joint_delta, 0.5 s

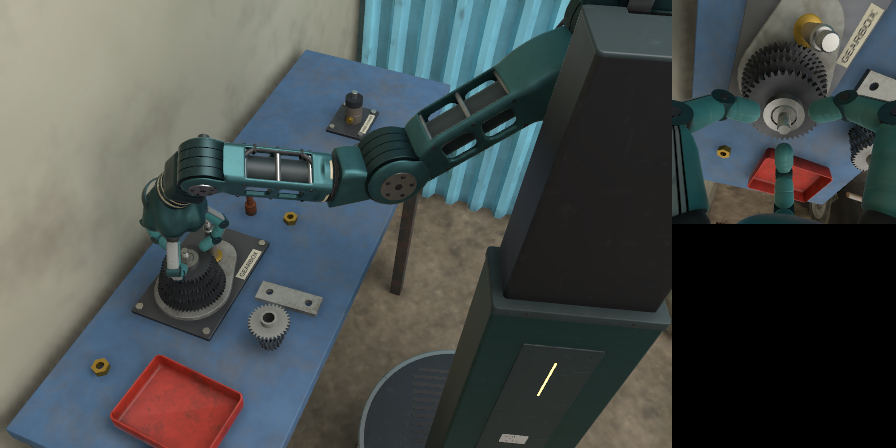R joints -107 49 57 -25 -74 -139, -47 584 99, -1 0 -100, -40 -92 0, 48, tips 0 -32 136, 28 16 136, -28 16 136. Torso joints 699. Base. Camera -676 301 897, 68 4 -74, 9 -100 3

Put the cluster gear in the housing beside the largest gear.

R499499498499501502501t500500499i500500499m500500499 T526 B500500500
